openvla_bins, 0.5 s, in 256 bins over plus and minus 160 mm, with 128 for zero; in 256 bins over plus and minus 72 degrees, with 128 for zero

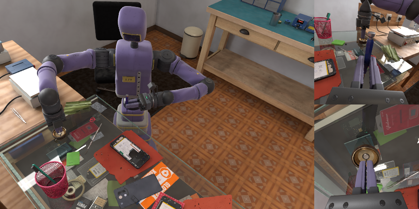R -397 101 920, -10 71 69, 82 -33 46, 2. L -124 0 971, -94 16 -29, -32 -68 65, 10. Camera 788, 9 -71 -69

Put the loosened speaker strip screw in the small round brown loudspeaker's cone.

127 136 136 128 128 128 13 128 128 128 128 128 128 0
